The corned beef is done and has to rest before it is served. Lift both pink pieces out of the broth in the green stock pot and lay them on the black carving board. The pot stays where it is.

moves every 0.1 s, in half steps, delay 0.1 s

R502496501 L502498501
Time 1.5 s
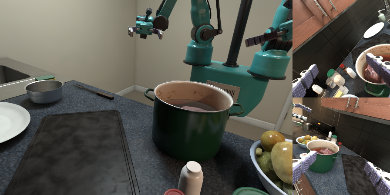C524 R499520448511517402401495488116e552435512 L576509364412517456466541585116e653431462

R507500494504498502500
R513502486506494505495
R522508470513486510500 L504496502
R529512456518480514491
R536518444525476518500
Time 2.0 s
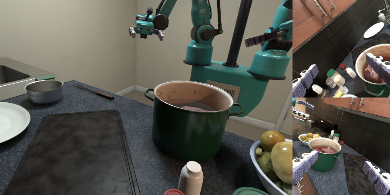C524 R501522444516522404402493482109e553435511 L576509364412517456466541585116e653431461

R539520437528474521496
R542522436530472522500
R543522434530472522496
R543522434530472522500
R543522434530470522496
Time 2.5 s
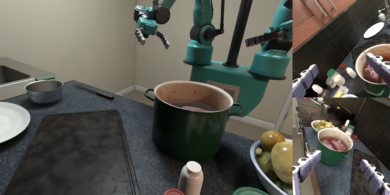C524 R509527430529545415410484460099e561433507 L576509364412517456466541585116e653431462

R540522435530470522500
R540522435528472521496
R540522435528472521500
R541522433530472522496
R541520433530472522500
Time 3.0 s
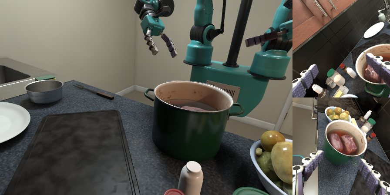C524 R518533415537567435424482438089e564433504 L576509364412517456466541585116e653431462

R540520435530472522496
R540520435528470521500
R540520435528470521496
R538522434528470521500
R538522434528472521497
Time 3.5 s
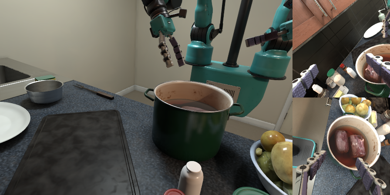C524 R526538400536585461443487419080e563434495 L576509364412517456466541585116e653431462

R538520436528472521500
R536518439526474520500
R532514449523476517500
R525512459518482514500
R518506475511488509500
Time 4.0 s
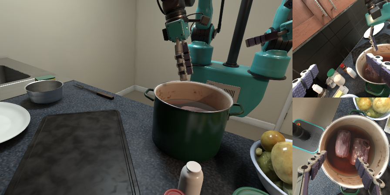C524 R534543387528595486462498408077e561439481 L576509364412517456466541585116e653431462

hold
hold
hold
hold
hold
hold
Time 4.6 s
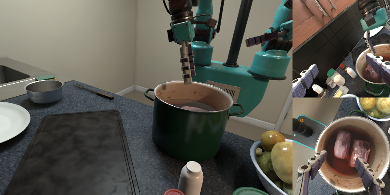C524 R535544384526596490465500406077e561441477 L576509364412517456466541585116e653431462

hold
R500494504
hold
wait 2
R501500503
R506514501
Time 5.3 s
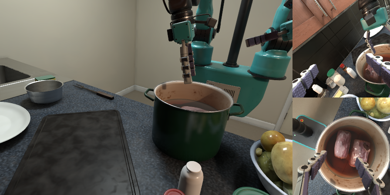C524 R535543384526596490465500406077e561440477 L576509364412517456466541585116e653431462

R512534499
R520562496
R525582494500502500500
R527592493
R527590494
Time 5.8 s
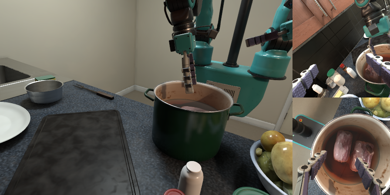C524 R538553384526596490465500406077e560443473 L576509364412517456466541585116e653431462

R524582495
R521572496
R520564496
R517560497
R517556497
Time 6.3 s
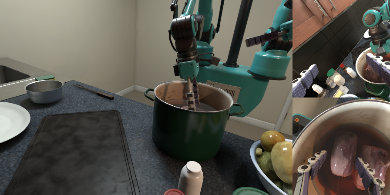C524 R543571382526596490464500407077e558449463 L576509364412517456466541585116e653431462

R517552497
R516548498
R513542499
R508528501
R504512502
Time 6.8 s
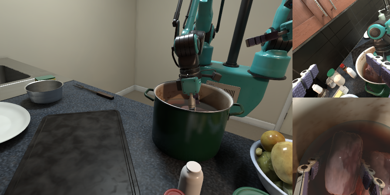C524 R547583381526596490464500407077e557455456 L576509364412517456466541585116e653431462

hold
R499498502500500500467
hold
hold
hold
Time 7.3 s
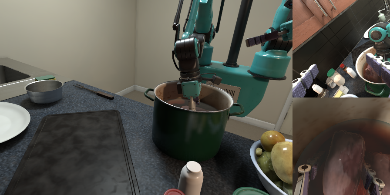C524 R547585381526596490464500407071e556456455 L576509364412517456466541585116e653431462

hold
hold
hold
hold
R501486503
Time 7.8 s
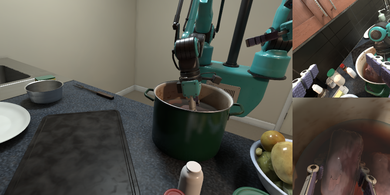C524 R547585381526596490464499407056e556456455 L576509364412517456466541585116e653431462

R500468500
R498450499
R496436498
R489420495
R483408490
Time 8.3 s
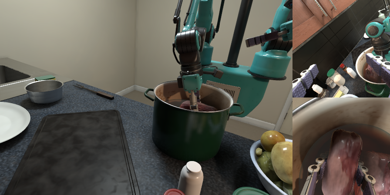C524 R547578380526596490464500407054e558453458 L576509364412517456466541585116e653431462

R480398487
R482390487
R486384492
R491380496
R493382497
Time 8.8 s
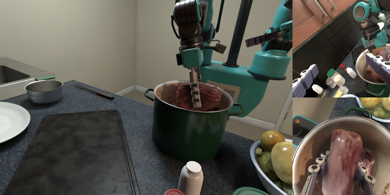C524 R543558377526596490464500407053e560446468 L576509364412517456466541585116e653431462

R495390498
R495410498
R496430500
R497456501
hold
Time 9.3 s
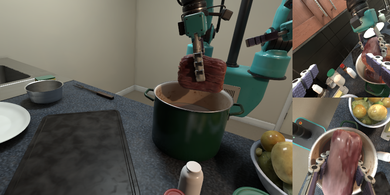C524 R541537376526596490464500407053e563441475 L576509364412517456466541585116e653431462

hold
hold
hold
hold
hold
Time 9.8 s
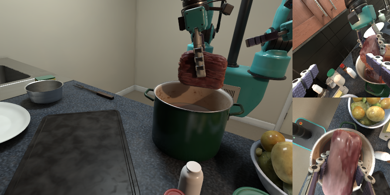C524 R541535376526596490464500407053e563441476 L576509364412517456466541585116e653431462

hold
hold
R481494503500506500500
R462494503500512500500
R429494501500522500500
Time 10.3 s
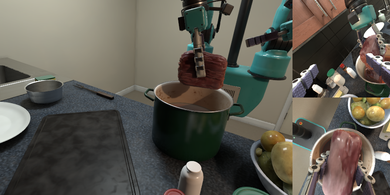C524 R541535376526596490464500407053e563441476 L576509364412517456466541585116e653431462

R405492501500530500500
R385492501500536500500
R375494501500538500500
R370494501499540502500
R370494501499540502500
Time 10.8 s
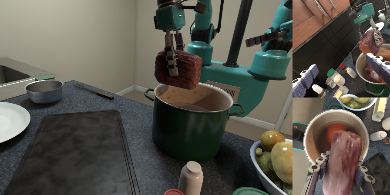C524 R521535375523596485444501417053e556443474 L576509364412517456466541585116e653431462

R369496503499542502500
R371500504499542502500
R371512504499544502500
R376524503499544502500
R379538505499542502500
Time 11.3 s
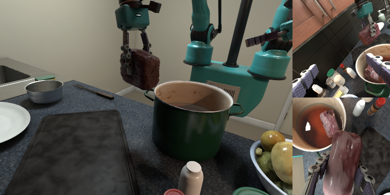C524 R492536375517596479421501438053e545449470 L576509364412517456466541585116e653431462

R386548506499542502500
R389560507499542502500
R394566507499542502500
R396570508499542502500
R396570506499542502500
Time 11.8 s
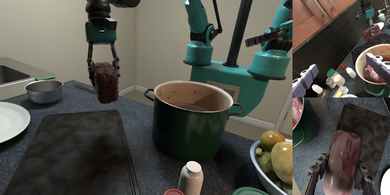C524 R466549376510596474406500466053e532460466 L576509364412517456466541585116e653431462

R398570507500540500500
R400568508499540502500
R409566507499538502500
R420562508499536502500
R443554505499526502500
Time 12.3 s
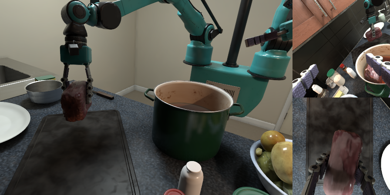C524 R444566377502596473400501496053e520476462 L576509364412517456466541585116e653431462

R463546503499516502500
R480540504499508502500
R489538504
R497536503
R501532503
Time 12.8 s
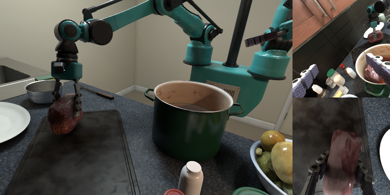C524 R434579377497596472400500509053e515487460 L576509364412517456466541585116e653431462

R504520502
hold
hold
hold
hold
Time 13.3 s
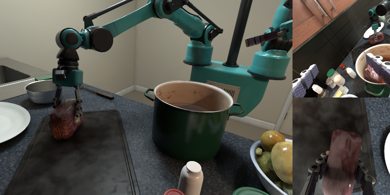C524 R434583377497596472400500509053e514490460 L576509364412517456466541585116e653431462

R502500501501500498527
hold
R502500501
hold
hold
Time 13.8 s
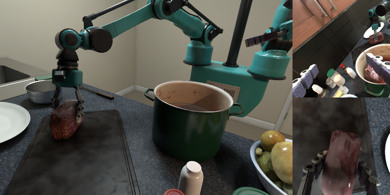C524 R434584377498596472400500509075e514491459 L576509364412517456466541585116e653431462

hold
R502492501
R502478505
R504460511
R505434518
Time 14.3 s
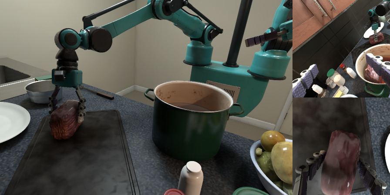C524 R434582377498596472400500509081e514489460 L576509364412517456466541585116e653431462

R508414521
R519406522501496503500
R534408517501488503500
R562424508500476504500
R588440500499466506503
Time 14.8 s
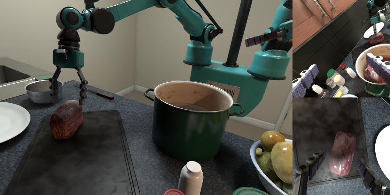C524 R437567381498596473400499507081e518478463 L576509364412517456466541585116e653431462

R606452493500460509500
R613456492500458509505
R614456490500456509500
R613458492500456509500
R612458491500456509500
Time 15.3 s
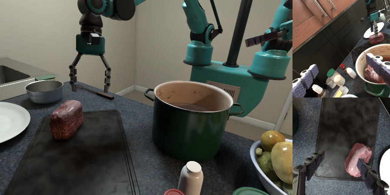C524 R458556380499596472403493478086e531461467 L576509364412517456466541585116e653431462

R613458492501456507500
R613458492501456507500
R614458490501456507504
R614462490500456509500
R613468487500456509505
